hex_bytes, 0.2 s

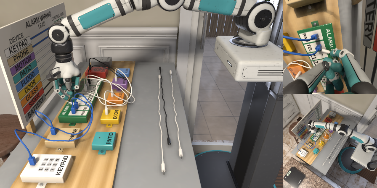R -295 454 801, -2 100 -4, -37 3 93, 21, tips 0 32 88, 14 -5 146, -5 -9 126, -8 11 147, 18 5 103. Base. Camera 1377, -1 49 87, 100 1 0

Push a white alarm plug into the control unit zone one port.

7FF8068247F4809805D62800800800800800800800800800800800800800800800800800800
